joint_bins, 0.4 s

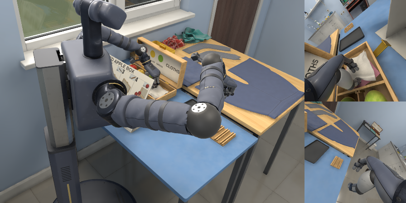R joints 129 56 -113 118 -94 64 -130, 508 -196 370, 0 0 -100, 97 24 0, 44, tips 15 18 125, 24 76 125, 6 76 125, -10 40 66, -21 39 60. L joints 59 75 -86 86 123 -43 -71, 477 398 49, 0 0 -100, -51 86 0, 23, tips 15 -28 125, 24 -66 126, 7 -66 125, -10 -40 66, -21 -39 59. Torso joints 698. Base. Camera -154 -977 1061, 34 72 -60, 92 -38 7

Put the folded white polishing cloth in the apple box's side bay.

128 128 128 128 128 128 128 115 128 128 128 128 128 128 128 128 128 128 128 128 128 128 128 132 131 130 132 125 124 133 59 128 128 128 128 128 128 128 128 128 128 128 128 128 128 128 128 128 128 128
